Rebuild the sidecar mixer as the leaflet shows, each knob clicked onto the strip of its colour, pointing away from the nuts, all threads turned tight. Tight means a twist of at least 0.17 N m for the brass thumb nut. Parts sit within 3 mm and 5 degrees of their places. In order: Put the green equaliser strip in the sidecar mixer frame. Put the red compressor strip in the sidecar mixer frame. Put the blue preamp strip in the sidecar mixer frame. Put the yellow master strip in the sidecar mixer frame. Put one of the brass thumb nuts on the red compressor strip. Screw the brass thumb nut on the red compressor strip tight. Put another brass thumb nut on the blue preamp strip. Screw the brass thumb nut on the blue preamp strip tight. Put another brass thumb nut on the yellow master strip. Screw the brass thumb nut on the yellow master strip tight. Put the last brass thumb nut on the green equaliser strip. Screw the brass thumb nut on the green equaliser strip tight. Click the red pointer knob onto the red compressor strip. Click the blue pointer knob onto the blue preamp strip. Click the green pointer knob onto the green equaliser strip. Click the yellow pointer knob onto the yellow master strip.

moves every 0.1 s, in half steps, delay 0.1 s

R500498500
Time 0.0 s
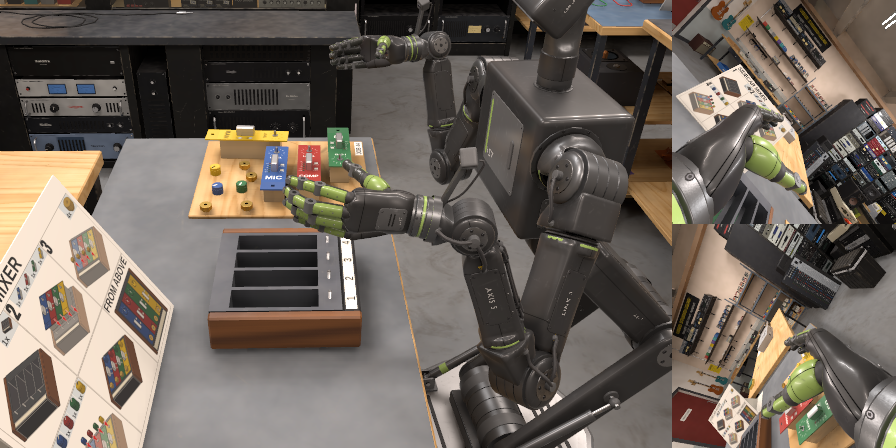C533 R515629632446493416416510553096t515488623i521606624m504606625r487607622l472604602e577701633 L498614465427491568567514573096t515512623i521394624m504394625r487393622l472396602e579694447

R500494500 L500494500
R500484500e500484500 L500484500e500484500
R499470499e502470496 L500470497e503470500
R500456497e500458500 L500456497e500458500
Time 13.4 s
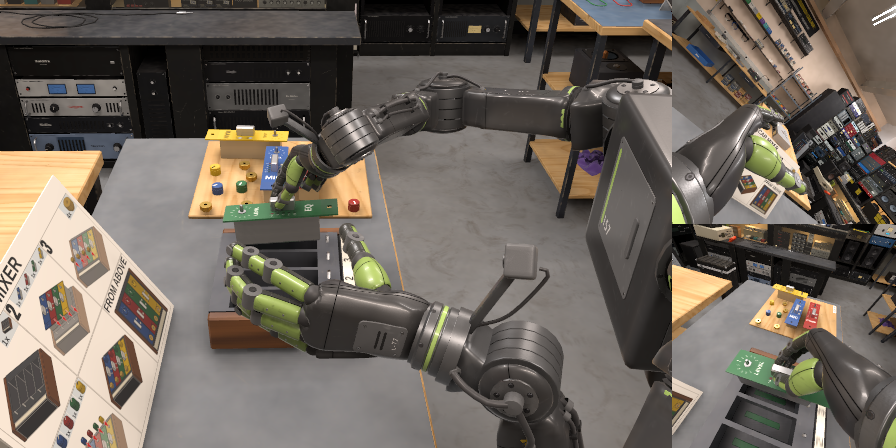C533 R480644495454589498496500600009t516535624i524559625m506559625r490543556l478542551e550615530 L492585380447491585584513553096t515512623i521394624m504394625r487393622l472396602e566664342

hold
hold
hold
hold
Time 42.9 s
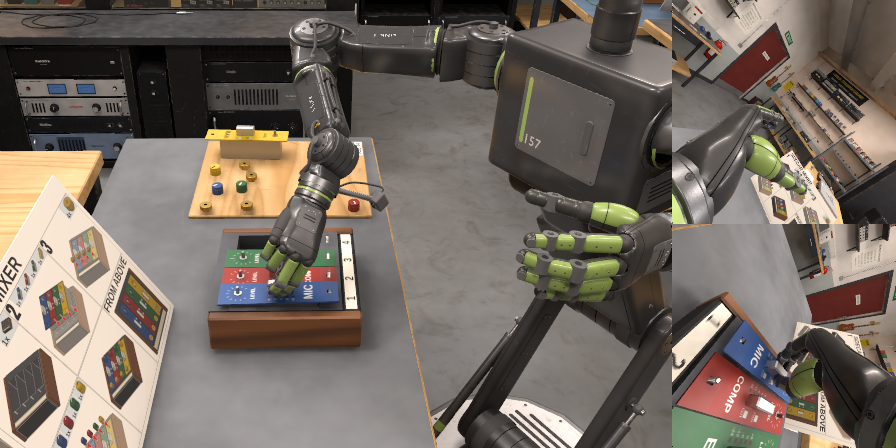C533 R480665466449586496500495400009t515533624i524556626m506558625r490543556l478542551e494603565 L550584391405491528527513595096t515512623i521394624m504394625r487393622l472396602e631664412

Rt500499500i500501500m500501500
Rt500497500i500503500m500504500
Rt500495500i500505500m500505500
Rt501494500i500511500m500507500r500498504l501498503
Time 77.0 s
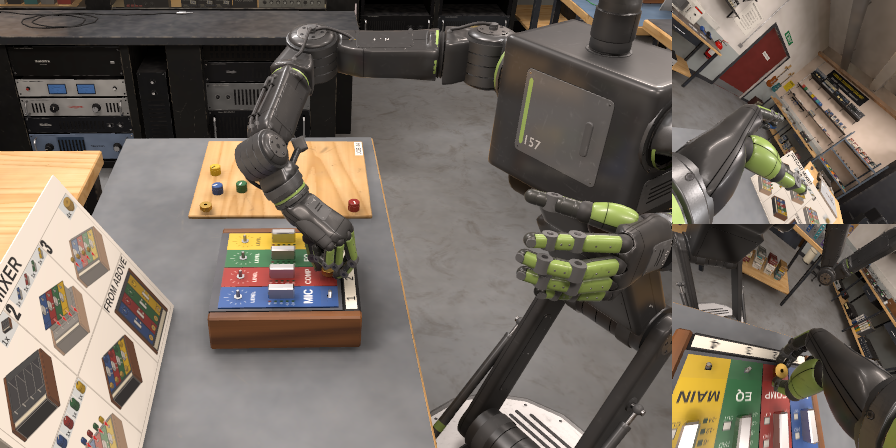C533 R500667479501600499598499481020t516528625i523563625m507563625r490541566l479539559e493603551 L550585391404491528527513595096t515512623i521394624m504394625r487393622l472396602e630664411

R503498503501482501500i500495500e500496479
R503500503503552503500t500505499i500499499m500498499
R500498503501594501500t501511498i500498499m499495499r500500498l500500499
R500498503500606500500t501514497i499497499m499494499r500500497l500500497e507488591
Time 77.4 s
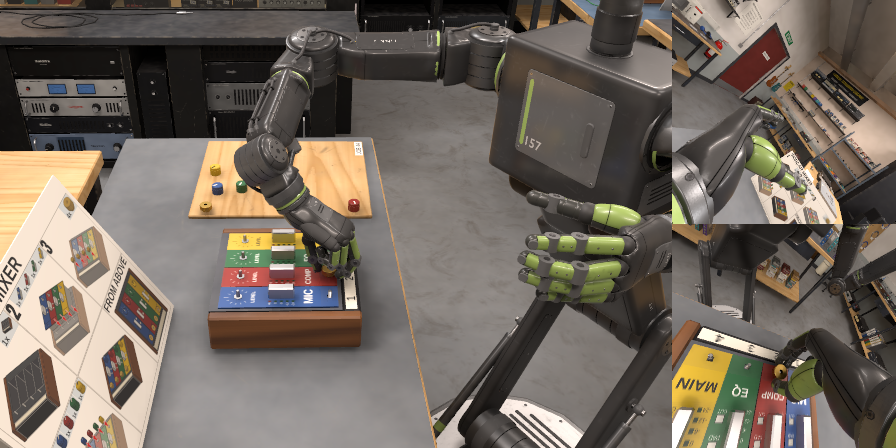C533 R501667479500600501595501468020t515527624i524561625m507563625r490541566l479539559e493602552 L551584391405491528527513595096t515512623i521394624m504394625r487393622l472396602e630664411

R501498501500602500500t502513497i499496499m500495499
R503498500500592500500t503513496i499494498m500493497r500500497l501500497e514472563
R504498499500584500500r500500497e513458547
R504498499499572501500l501501498
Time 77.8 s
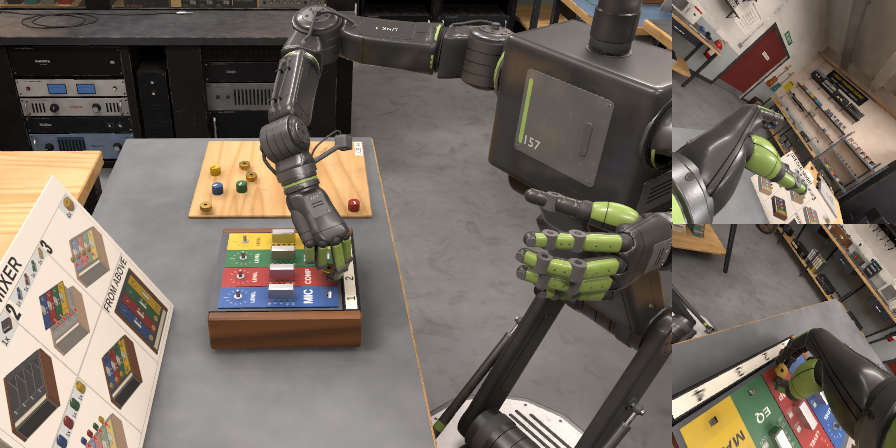C533 R500667480500600501549501413017t514530624i524561625m506562625r490540562l479540556e495598569 L550584392405491528527513595096t515512623i521394624m504394625r487393622l472396602e630664411

R503498500499562501500r500500497l500500498
R504498502500558500500
R506498500500556500500t503514497r500500497l500500498e504496513
R506498500500556500500e501524513
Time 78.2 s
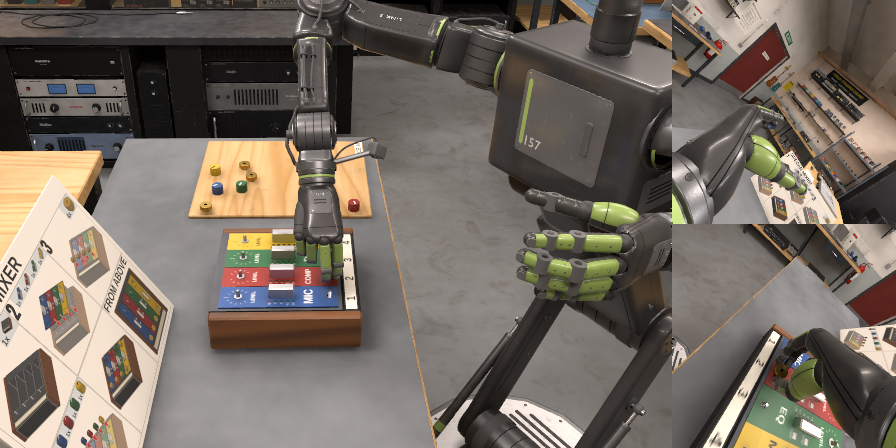C533 R500667479500600500499500400017t514529624i524561625m506562625r491540559l479540553e497591575 L550584391405491528527513595096t515512623i521394624m504394625r487393622l472396602e630664411

R504498502501560501500
R504498502501562501500r499501499l500501499
R504498499501572501500
R503498500501584501500
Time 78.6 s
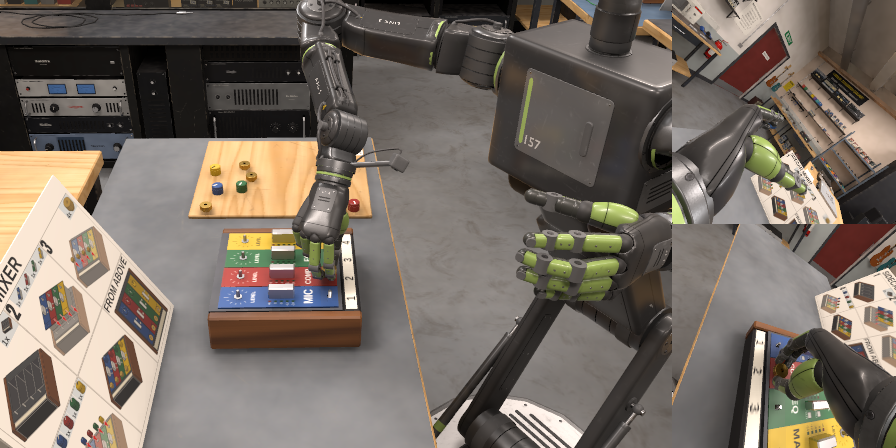C533 R500667480500600501452501412017t515530624i524562625m506563625r490541557l479541552e496596574 L550584392405491528527513595096t515512623i521394624m504394625r487393622l472396602e630664411

R503498500501594501500t504512496i498493498m500492497r500501499l500501499
R501498499501602501500e481512410
R501498499501604501500
R503498500501606501500r500502499e491518392
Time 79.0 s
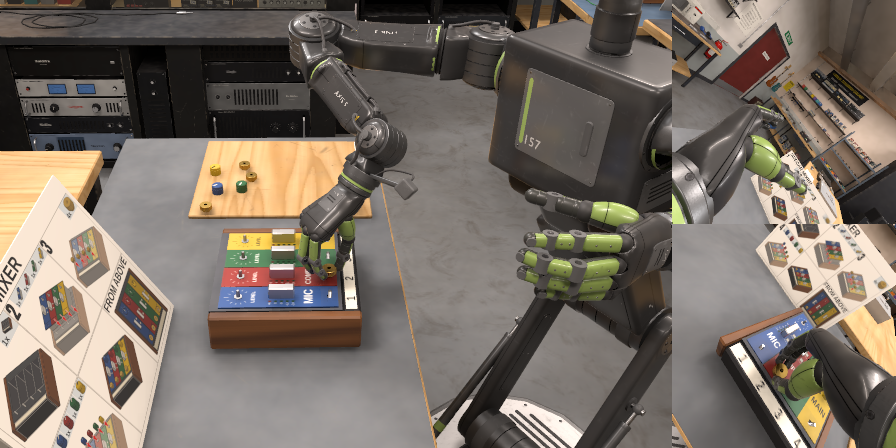C533 R500667479501600500405501468017t516530624i523562625m506562625r490542556l478542551e493600556 L550584391404491528527513595096t515512623i521394624m504394625r487393622l472396602e630664411

R503498500501606501500e500510392
R503498500504606502500e508478393 Le500502500
R503496500504592502500t501507499i500497499m500497499r500499500e515456406
R503496500501566501500t499500500i500500501m500500501e516454434
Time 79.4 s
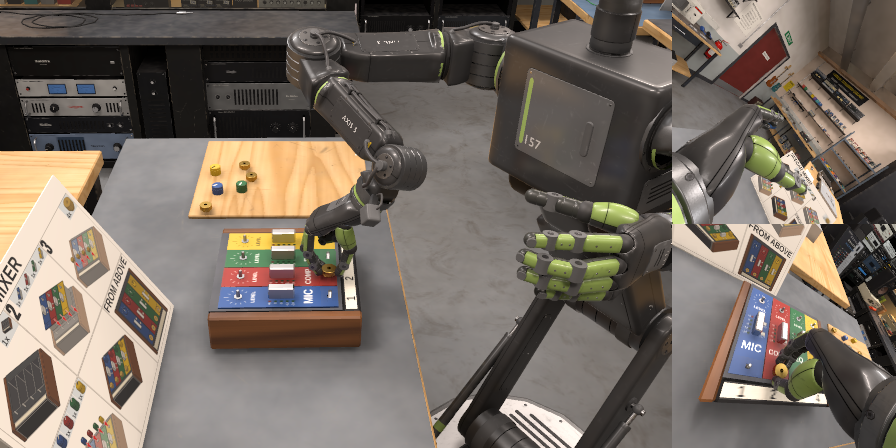C533 R501667479500600500409500542017t516529624i523562625m507562625r490543556l478542551e494597536 L551584391404491528527513595096t515512623i521394624m504394625r487393622l472396602e630664411

R503496500501540501500t500498500i500502500m500502500e510466464
Rt501496500i499504500m500504500
Rt501494500i500507499m500506499r500499502l500499501
Rt500496500i500507499m500507499r500499504l501497503
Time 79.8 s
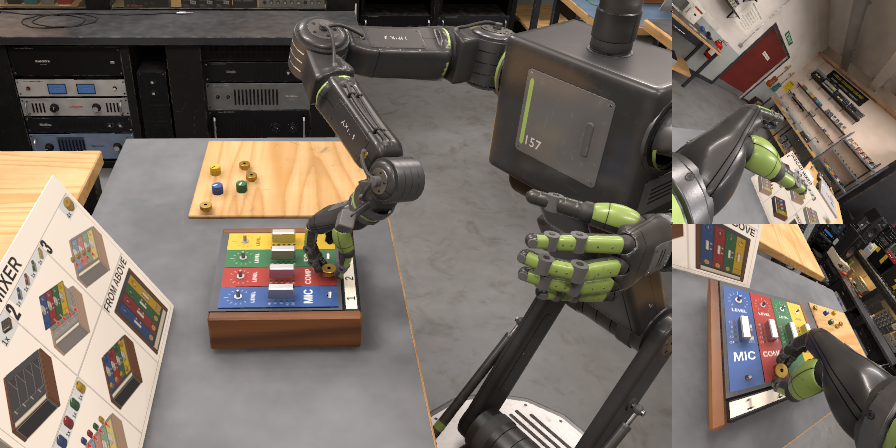C533 R501666479500600500418500557026t516525624i523566625m507567625r490542556l478542551e496592531 L551584391405491528527513595096t515512623i521394624m504394625r487393622l472396602e630664411

Rt499498500i500504500m500504500l501498505
Ri500501500r500499506l500499503
R500498503500488500500l500500502
R500498503500470500500r500499504l500500502
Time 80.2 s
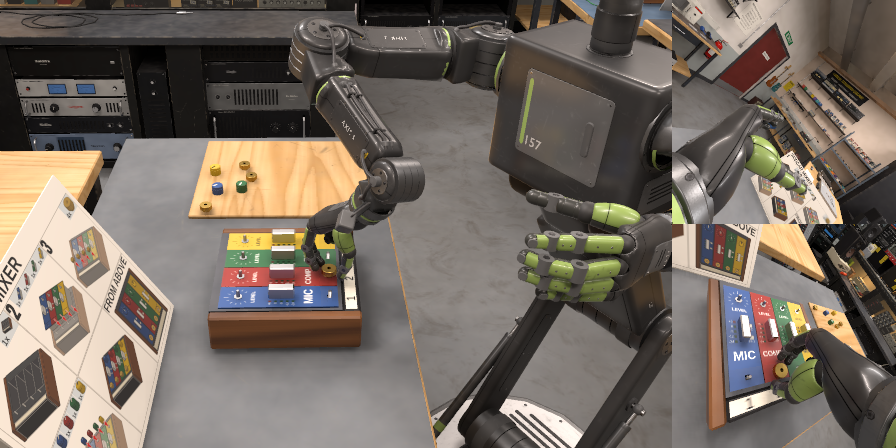C533 R501666479500600500417500556032t515523624i523570625m507571625r490540562l478539555e496592531 L551584391405491528527513595096t515512623i521394624m504394625r487393622l472396602e630664411

R500500503499440499500
R500500503499410499500r500500502l500500502e491480562
R501498504499394499500l500500502
R503498503497388500500e498480596
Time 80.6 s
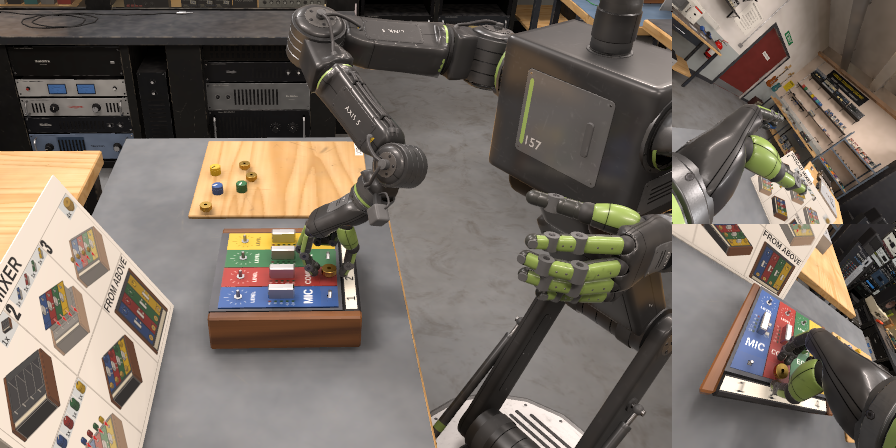C533 R500667479500600501400500506032t515523624i523570625m507571625r490540565l478539557e495590539 L551584391405491528527513595096t515512623i521394624m504394625r487393622l472396602e630664411

R501498501497388500500l501500502
R503498500499388499500e509490608
R501498501499394499500
R503498503497404500500e515480567
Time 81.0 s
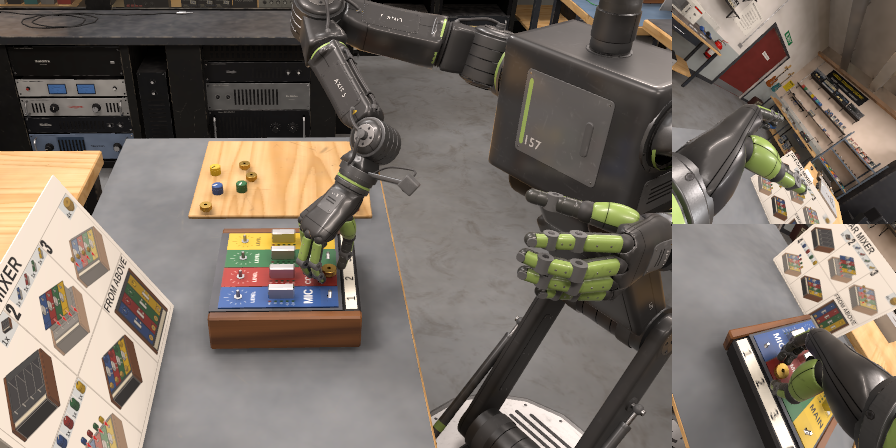C533 R501667479500600502436501423032t515523624i523570625m507571625r490540566l479539560e496586565 L551584392405491528527513595096t515512623i521394624m504394625r487393622l472396602e630664411

R501498501496416498500
R501496499496438498500
R500496500497458500500
R501496501499466499500e510454475
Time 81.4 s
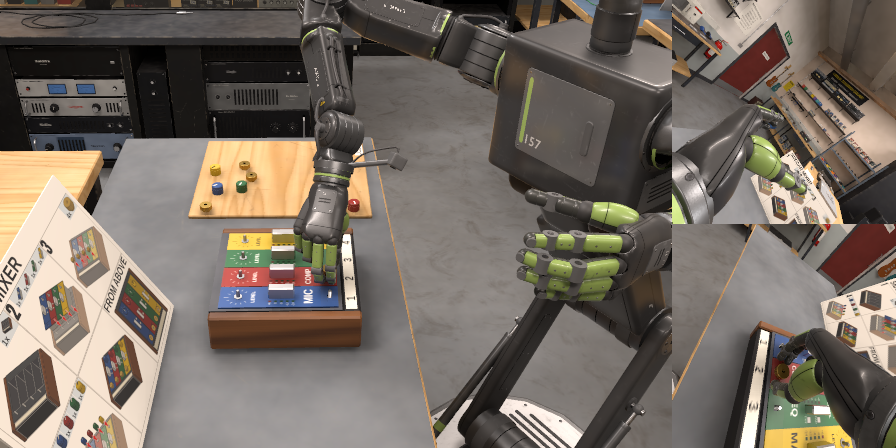C533 R501667479500600500477500403032t515523624i523570625m507571625r490540566l479539560e498581569 L550584391405491528527513595096t515512623i521394624m504394625r487393622l472396602e631664412

R500498500499468499500e509454468
R499496499500468500500e502486485
R500498500501466501500
R501498501499458501500e485574535
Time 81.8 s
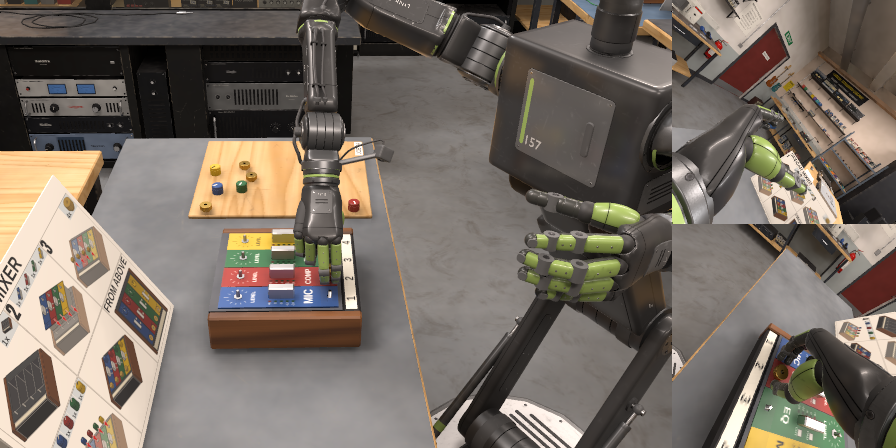C533 R500667479500600501502501400032t515523624i523570625m507571625r490540566l479539560e499574565 L551584391405491528527513595096t515512623i521394624m504394625r487393622l472396602e630664411

R503498503500448500500e484598539
R501498504499442499500e488594522
R501498504497440500500t500503500i500498500m500497500e490578498
R500498503499424501500t500505500i500496500m500495500
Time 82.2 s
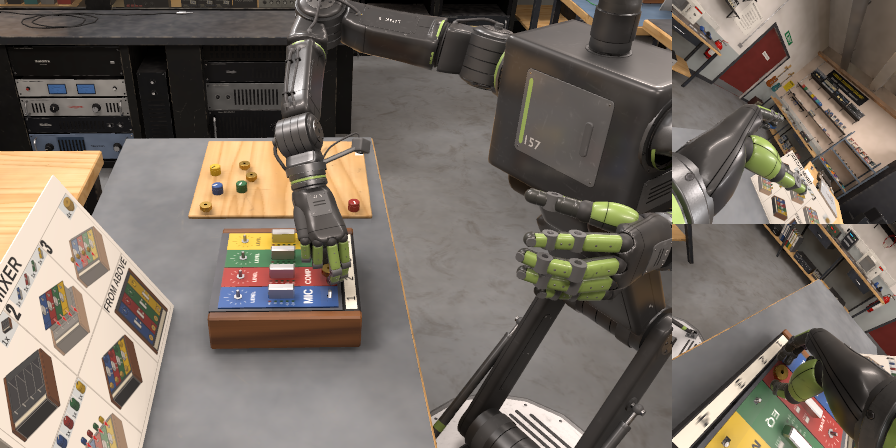C533 R500667479500600500540500408032t515523624i523570625m507571625r490540566l479539560e496592571 L550584392405491528527513595096t515512623i521394624m504394625r487393622l472396602e630664411

R501498501499404501500m500495500
R501498499500394500500t500504500i500496500m500495500
R500500500500390500500t500504500i500496500m500495500e489514402
R501498501500404500500t500499500i500496500m500495500
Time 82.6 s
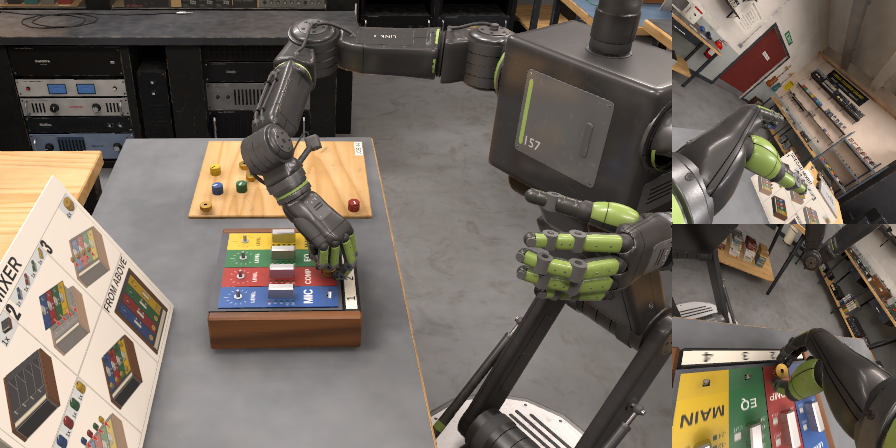C533 R500667480500600500590500457022t516528624i523565625m507564625r490540566l479539560e493602560 L550584391404491528527513595096t515512623i521394624m504394625r487393622l472396602e630664411

R501498501500430500500i500496500m499500500
R501500501501490501500i500496500m500501499
R503500503503558503500t499504499i500500499m500498499e500490551
R501498504501596501500t500510498i500498499m500495499r500500499l500500499
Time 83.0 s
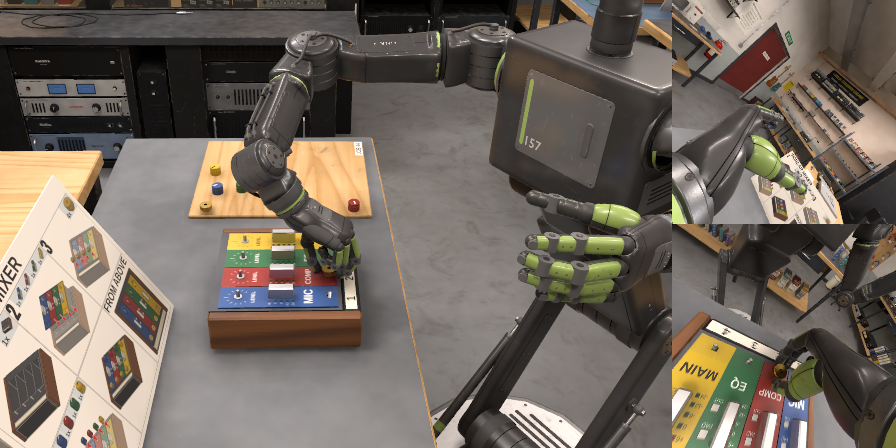C533 R501667479500600500597500475021t515526624i524562625m506563625r490540566l479539560e493602553 L551585391405491528527513595096t515512623i521394624m504394625r487393622l472396602e630664411

R500498503500606500500t501514497i499496499m500493498r500500497l500500497e510486588
R501498501500602500500t502515496i499494499m500492497
R503498500500594500500r500500497l501500497e514470563
R503498500501584501500t503513497i499494498m499491497r500500497l501501498e512458540
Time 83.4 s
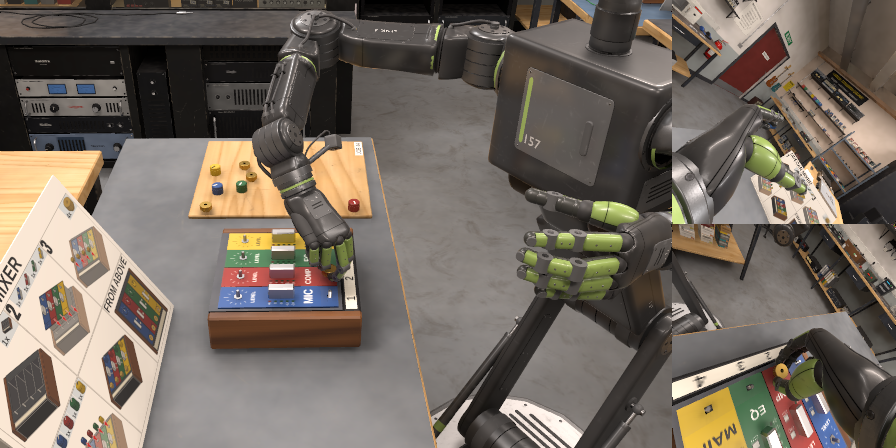C533 R500667480500600501554500416017t514529624i524561625m507562625r490540563l479539557e495598569 L551584392405491528527513595096t515512623i521394624m504394625r487393622l472396602e631664412

R503498500501570501500l501500498
R503498500499560501500t504514496r500500497l500500498e508458509
R504498502499556501500e507468507
R504498502500554500500r499500497l500500498e504496510
